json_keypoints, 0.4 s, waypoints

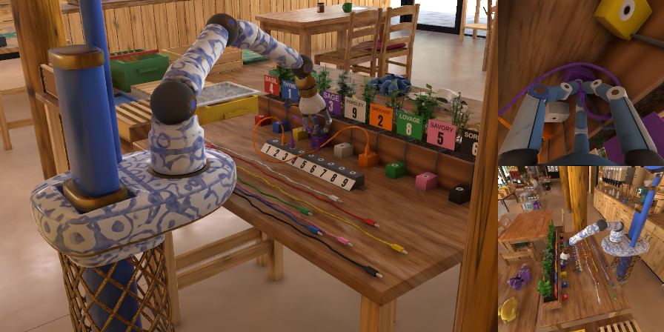R 687 164 877, 30 -1 -95, 95 2 30, 6, tips 0 -12 143, 8 5 145, -9 6 145. Base. Camera -537 -1203 1505, 52 77 -38, 82 -57 -4
{"arm": {"points": [651.4, 164.9, 991.0, 675.0, 163.7, 872.7, 699.7, 164.1, 880.4], "thumb": [0.0, -12.4, 142.8], "index": [8.0, 5.1, 144.7], "middle": [-9.4, 5.7, 145.1]}, "base": [0.0, 0.0, 0.000]}

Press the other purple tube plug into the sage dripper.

{"arm": {"points": [650.8, 165.1, 993.8, 658.7, 163.7, 870.5, 715.2, 164.6, 888.3], "thumb": [0.0, -36.2, 146.7], "index": [29.7, 17.3, 146.2], "middle": [-29.6, 17.0, 146.6]}, "base": [-0.1, -0.1, 0.000]}
